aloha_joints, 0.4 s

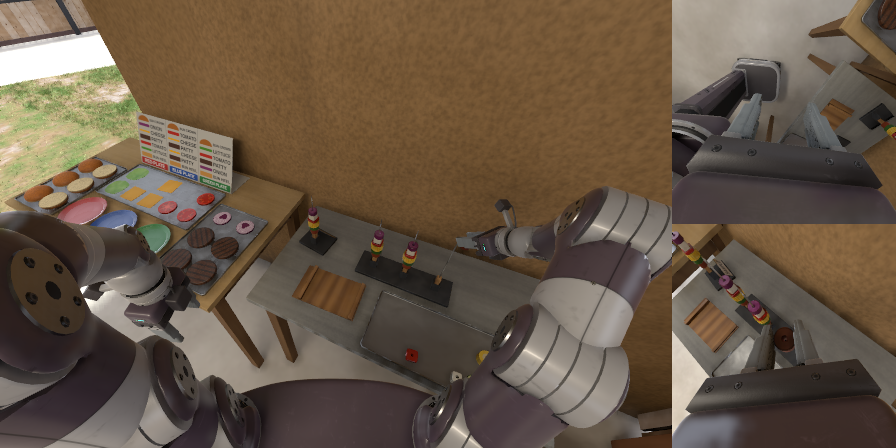R joints 38 25 25 94 75 40 53, 514 -369 316, 63 29 -72, 43 -90 1, 29. L joints 34 2 -14 148 0 44 -129, 244 310 382, 0 0 -100, 100 -9 0, 60. Torso joints 832. Base. Camera 21 0 908, 68 1 -73, 1 -100 0
[0.585, 0.038, -0.240, 2.575, 0.000, 0.771, -2.248, 0.64, 0.665, 0.428, 0.444, 1.642, 1.317, 0.696, 0.930, 0.31, 0.832, 0.000, 0.000, 0.000]

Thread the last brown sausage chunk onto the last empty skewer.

[0.585, 0.038, -0.240, 2.576, 0.000, 0.771, -2.247, 0.64, 0.619, 0.483, 0.439, 1.592, 1.342, 0.675, 0.951, 0.26, 0.832, 0.000, 0.000, 0.000]
